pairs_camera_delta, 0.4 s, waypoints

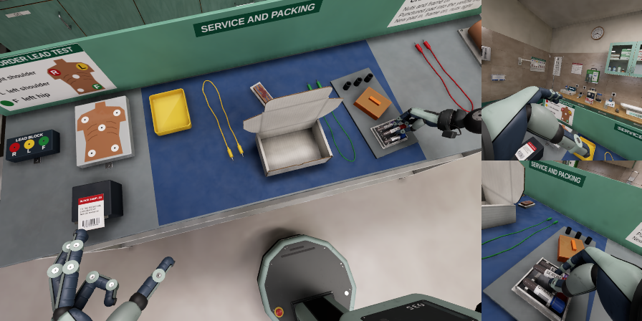R 534 -109 790, -43 46 78, -40 -87 29, 2, tips 14 29 105, 13 48 105, 6 38 53, -8 36 47. L -133 106 264, 16 -73 66, 92 36 18, 81, tips 13 11 103, 20 -89 104, 5 -89 105, -8 -33 56. Base. Camera 779, -2 -30 -95

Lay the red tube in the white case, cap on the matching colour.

R: position x=+1 y=+4 z=+14 rotation rx=-0.1 ry=-0.3 rz=-0.9 grip=-2 thumb thumb_x=+0 thumb_y=+9 thumb_z=-3 index index_x=+1 index_y=-7 index_z=-2 middle middle_x=+0 middle_y=+0 middle_z=+0 ring ring_x=+0 ring_y=+0 ring_z=+0 | L: position x=+0 y=-1 z=+0 rotation rx=+0.0 ry=+0.1 rz=+0.0 thumb thumb_x=+0 thumb_y=+0 thumb_z=+0 index index_x=+0 index_y=+0 index_z=+0 middle middle_x=+0 middle_y=+0 middle_z=+0 ring ring_x=+0 ring_y=+0 ring_z=+0 | base forward=+0 left=+0 turn_left=+0.0
